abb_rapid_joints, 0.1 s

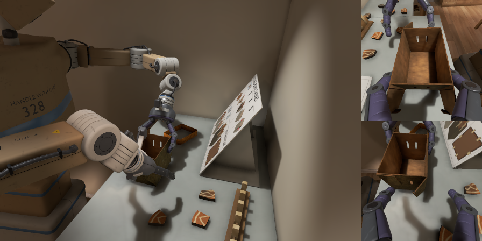R joints 88 45 -83 99 -52 15 159, 457 -117 73, 13 70 -71, 98 -18 0, 116, tips 0 -67 146, 0 66 147. L joints 92 23 -87 80 -56 27 146, 444 19 76, -11 -70 -71, -99 16 0, 91, tips 0 54 146, 0 -53 146. Torso joints 389. Base. Camera 576 -675 495, -6 91 -41, 99 9 6
T_ROB_R: MoveAbsJ [88.0,44.6,-83.1,99.4,-51.9,14.6,159.1], vmax, fine, tool0;
T_ROB_R: g_MoveTo 116.3;
T_ROB_R: Set_thumb [0.0,-66.6,145.9];
T_ROB_R: Set_index [0.0,66.2,146.6];
T_ROB_L: MoveAbsJ [91.9,23.1,-87.2,79.5,-56.0,27.2,145.8], vmax, fine, tool0;
T_ROB_L: g_MoveTo 90.7;
T_ROB_L: Set_thumb [0.0,54.0,145.9];
T_ROB_L: Set_index [0.0,-53.3,146.3];
Set_torso [388.7];
Set_base [0.0,0.0,0.0];

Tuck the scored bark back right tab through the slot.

T_ROB_R: MoveAbsJ [87.7,45.2,-82.7,101.0,-51.9,14.0,159.9], vmax, fine, tool0;
T_ROB_R: g_MoveTo 116.8;
T_ROB_R: Set_thumb [0.0,-67.2,146.1];
T_ROB_R: Set_index [0.0,66.3,147.2];
T_ROB_L: MoveAbsJ [91.9,23.1,-87.1,79.6,-56.0,27.2,145.8], vmax, fine, tool0;
T_ROB_L: g_MoveTo 76.1;
T_ROB_L: Set_thumb [0.0,44.2,146.2];
T_ROB_L: Set_index [0.0,-36.0,146.3];
Set_base [0.0,0.1,0.0];
